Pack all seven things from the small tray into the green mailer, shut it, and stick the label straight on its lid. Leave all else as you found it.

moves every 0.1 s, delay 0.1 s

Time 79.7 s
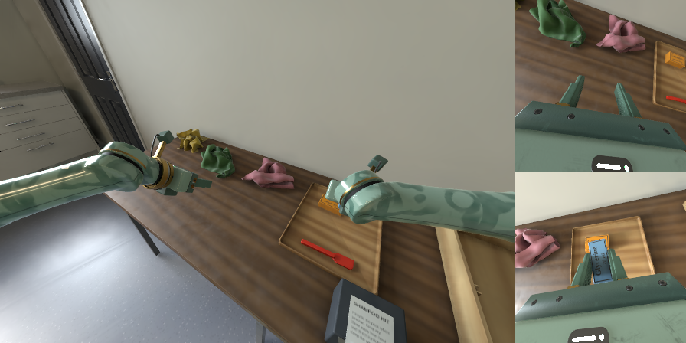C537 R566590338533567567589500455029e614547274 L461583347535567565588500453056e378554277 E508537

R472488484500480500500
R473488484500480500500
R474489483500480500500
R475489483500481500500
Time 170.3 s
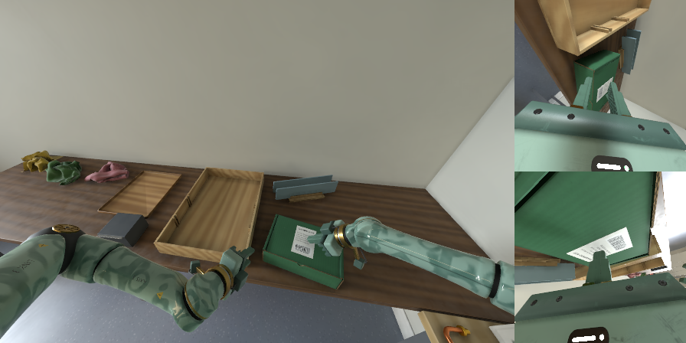C537 R552646339450577540437500422003e618577263 L497633318546554570531416545030e403582293 E508537

R510463468500503500516
R507468460500504501500
R505472456500505501500
R504474458500505501500
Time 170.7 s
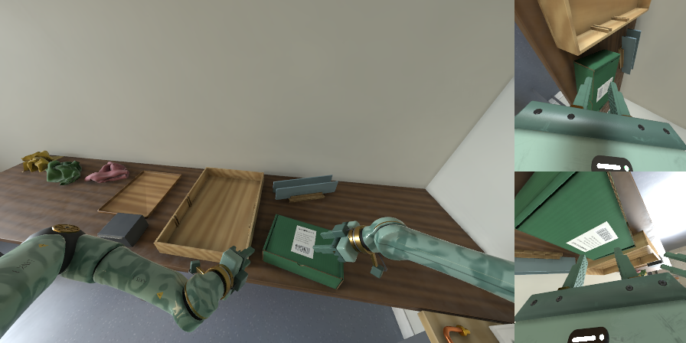C537 R555632328452577542435500424050e628570254 L497633318546554570531416545030e403582293 E508537

R503483473
R501494489499501500500
hold
R499500500
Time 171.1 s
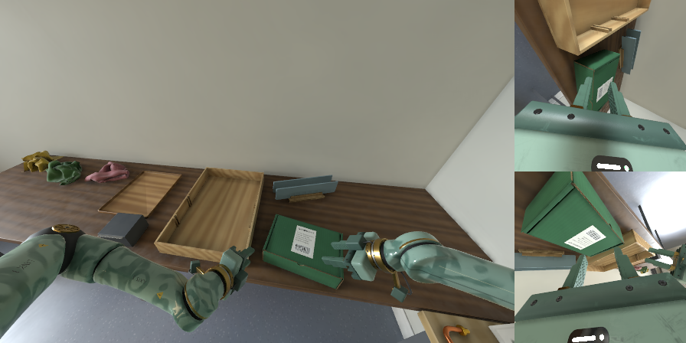C537 R557625317454577544431500428050e633566245 L497633318546554570531416545030e403582293 E508537

hold
hold
hold
hold
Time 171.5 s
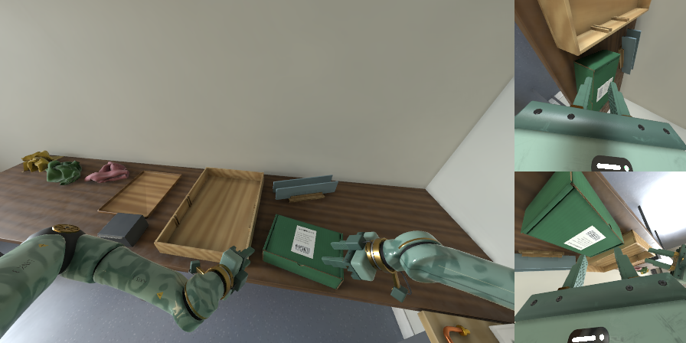C537 R556625316454577544431500428050e633566245 L497633318546554570531416545030e403582293 E508537

hold
hold
hold
hold
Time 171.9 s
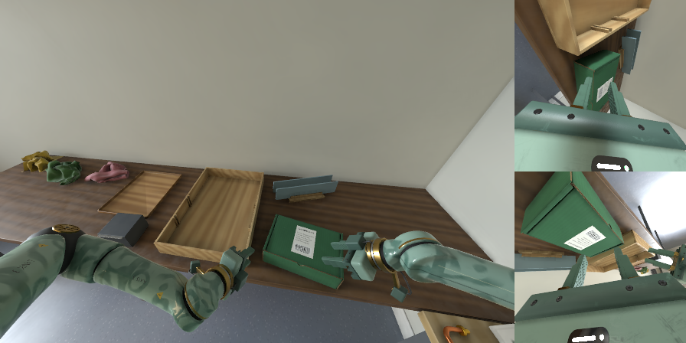C537 R556625316454577544431500428050e633566245 L497633318546554570531416545030e403582293 E508537

hold
hold
hold
hold
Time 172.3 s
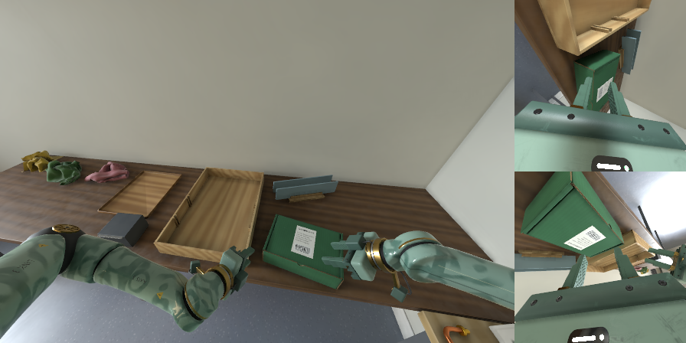C537 R556625316454577544431500428050e633566245 L497633318546554570531416545030e403582293 E508537

done
